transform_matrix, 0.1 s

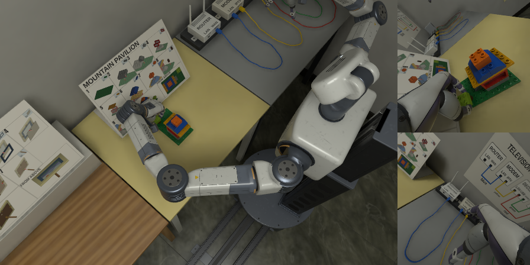R 401 -400 255, 0 0 -100, 100 0 0, 96, tips 15 -12 123, 21 106 124, 4 106 125, -13 107 122, -28 104 102. L 604 210 43, 0 3 -100, 9 100 3, 16, tips 15 -23 124, 17 -64 125, 7 -45 63, -10 -43 56, -22 -42 51. Base. Camera 148 585 1252, 21 -32 -92, -83 -56 0
right matrix: -0.001 1.000 0.001 0.401 1.000 0.001 0.000 -0.400 0.000 0.001 -1.000 0.255; gripper: 0.096; thumb: 0.015 -0.012 0.123; index: 0.021 0.106 0.124; middle: 0.004 0.106 0.125; ring: -0.013 0.107 0.122; little: -0.028 0.104 0.102
left matrix: -0.996 0.090 0.005 0.604 0.091 0.996 0.027 0.210 -0.002 0.027 -1.000 0.043; gripper: 0.016; thumb: 0.015 -0.023 0.124; index: 0.017 -0.064 0.125; middle: 0.007 -0.045 0.063; ring: -0.010 -0.043 0.056; little: -0.022 -0.042 0.051
base: 0.000 0.000 0.000

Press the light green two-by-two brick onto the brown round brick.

right matrix: -0.001 1.000 0.000 0.402 1.000 0.001 0.000 -0.400 0.000 0.000 -1.000 0.255
left matrix: -0.996 0.092 0.001 0.603 0.092 0.995 0.029 0.211 0.001 0.029 -1.000 0.039; gripper: 0.001; thumb: 0.017 -0.040 0.120; index: 0.018 -0.048 0.120; middle: 0.007 -0.045 0.062; little: -0.021 -0.041 0.051
